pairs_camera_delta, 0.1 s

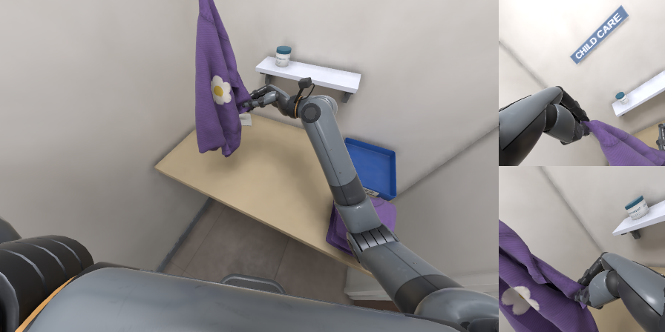R -8 -200 529, -97 21 16, -8 -80 60, 0, tips 16 39 124, 24 50 125, 6 50 126, -13 48 121. L -103 -348 313, 9 19 98, -27 95 -16, 0, tips 16 -39 124, 24 -55 125, 6 -51 126, -13 -48 121. Base. Head 8 52. Camera 632, 0 -62 -79

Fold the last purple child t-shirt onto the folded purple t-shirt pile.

R: position x=+22 y=+0 z=-9 rotation rx=+1.2 ry=+3.9 rz=-0.5 thumb thumb_x=+8 thumb_y=+42 thumb_z=-25 index index_x=-2 index_y=-25 index_z=-14 middle middle_x=+0 middle_y=-15 middle_z=-9 ring ring_x=-1 ring_y=+0 ring_z=+0 | L: position x=+1 y=+0 z=+2 rotation rx=+0.0 ry=+1.0 rz=+5.3 thumb thumb_x=+7 thumb_y=-41 thumb_z=-23 index index_x=-2 index_y=+26 index_z=-13 middle middle_x=+0 middle_y=+15 middle_z=-8 ring ring_x=+0 ring_y=+0 ring_z=+0 | base forward=+0 left=+0 turn_left=+0.0
